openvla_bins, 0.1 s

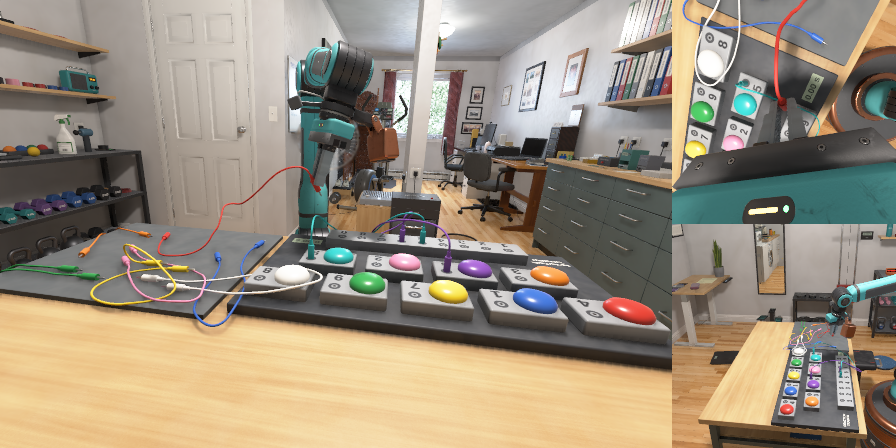R -38 -93 677, -27 94 18, -42 -28 86, 11. Base. Camera 289, 3 -96 -29

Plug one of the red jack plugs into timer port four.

150 128 123 124 121 137 0 128 128 128
